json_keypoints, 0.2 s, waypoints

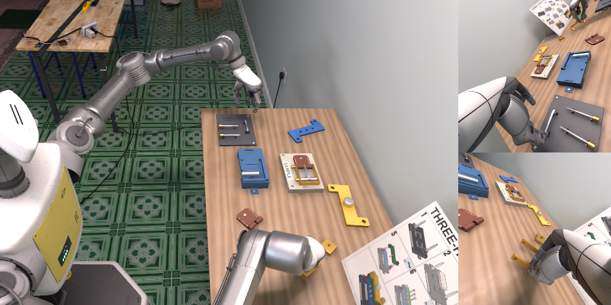R 722 -84 52, -1 0 -100, 78 62 0, 0, tips 18 44 133, 18 58 135, 7 48 68, -11 47 60. L 630 522 113, 0 0 -100, -85 53 0, 37, tips 13 -14 134, 16 -87 136, 7 -47 80, -11 -43 72. Base. Camera 473 -526 870, 8 72 -69, 100 -4 7
{"right": {"points": [723.2, -84.9, 172.3, 714.6, -90.7, 52.3, 730.2, -78.2, 52.3], "thumb": [17.5, 43.8, 133.3], "index": [17.9, 58.5, 135.1], "middle": [7.1, 48.4, 67.7], "ring": [-10.7, 46.8, 60.2]}, "left": {"points": [630.3, 522.3, 232.9, 605.9, 537.4, 112.9, 654.6, 506.9, 112.9], "thumb": [12.5, -13.7, 134.1], "index": [16.5, -87.4, 135.6], "middle": [6.6, -47.2, 79.9], "ring": [-10.9, -43.0, 71.5]}, "base": [0.0, 0.0, 0.000]}

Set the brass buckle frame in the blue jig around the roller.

{"right": {"points": [723.0, -83.7, 184.8, 714.6, -89.4, 64.8, 730.2, -76.9, 64.8], "thumb": [20.5, 76.8, 116.4], "index": [24.7, 25.1, 115.0], "middle": [7.1, 48.4, 67.5], "ring": [-10.7, 46.9, 60.2]}, "left": {"points": [630.1, 522.4, 232.9, 605.8, 537.4, 112.9, 654.3, 507.0, 112.9], "thumb": [12.4, -14.2, 134.1], "index": [16.5, -87.3, 135.6], "middle": [6.6, -46.5, 79.7], "ring": [-10.9, -43.0, 71.6]}, "base": [0.0, -0.1, 0.000]}
